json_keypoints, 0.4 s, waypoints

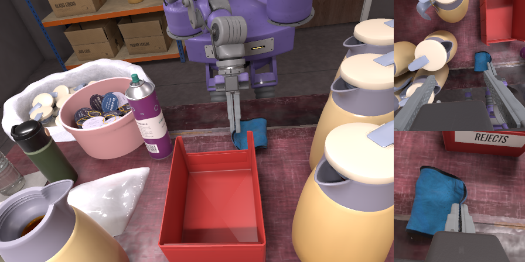R 400 -20 24, 50 0 -87, 0 -100 0, 2. L 508 131 384, 0 0 -100, 0 -100 0, 80. Camera 942 8 518, -73 -17 -66, -8 98 -16
{"right": {"points": [340.4, -19.8, 128.0, 400.2, -8.8, 23.9, 400.2, -30.9, 24.0]}, "left": {"points": [508.3, 131.4, 504.2, 508.3, 81.4, 384.2, 508.4, 181.4, 384.2]}}

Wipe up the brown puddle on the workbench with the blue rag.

{"right": {"points": [361.0, -22.0, 128.0, 420.9, -12.0, 24.0, 420.9, -32.1, 24.0]}}
